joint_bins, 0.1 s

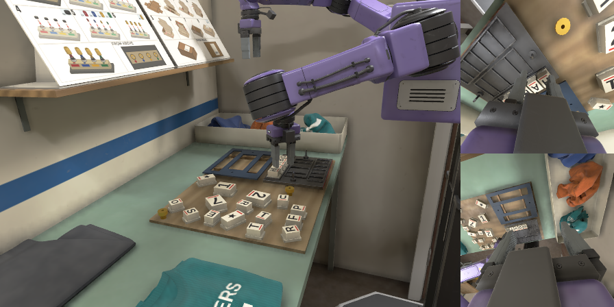R joints 126 28 59 66 -19 -114 67, 597 -215 399, 0 0 -100, 0 -100 0, 94. L joints 73 26 84 107 -80 -97 -113, 402 23 77, 1 -1 -100, 71 71 0, 42. Torso joints 793. Base. Camera 118 952 452, 43 -84 -33, -90 -44 -5

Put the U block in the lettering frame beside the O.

128 128 128 128 128 127 128 255 129 146 126 141 126 130 153 113 127 128 128 128
